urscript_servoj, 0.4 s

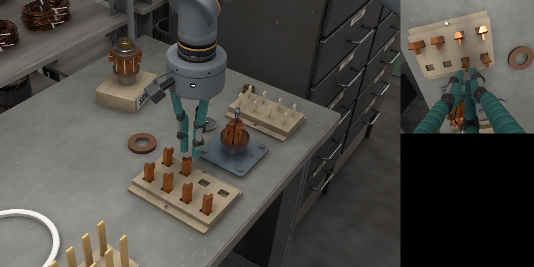R joints -39 25 47 82 -16 60 63, 605 206 71, 0 0 -100, 91 42 0, 16. Torso joints 735. Camera 247 849 689, 37 -69 -62, -86 -50 4
servoj([-0.6800, 0.4334, 0.8137, 1.4293, -0.2813, 1.0539, 1.1018])
rq_move(224)
set_torso([0.735])

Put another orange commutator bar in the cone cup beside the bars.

servoj([-0.6847, 0.4398, 0.8397, 1.4375, -0.2687, 1.0125, 1.1113])
